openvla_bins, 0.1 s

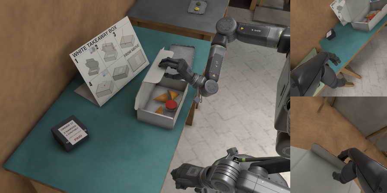R 79 -122 1262, -91 -10 39, -20 -73 -65, 34, tips 15 22 124, 23 71 125, 6 71 125, -10 40 66, -21 39 60. L 146 297 962, 1 68 73, 82 41 -39, 53, tips 15 -13 124, 24 -82 126, 7 -80 126, -10 -40 66, -21 -39 60. Base. Camera 1065, -1 -69 -72

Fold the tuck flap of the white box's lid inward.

138 127 127 125 129 124 86 128 128 128 128 128 128 128 128 128 128 128 128 128 128 128 120 118 134 135 126 123 98 128 128 128 128 129 128 128 129 128 128 128 128 128 128 128 128 128 128
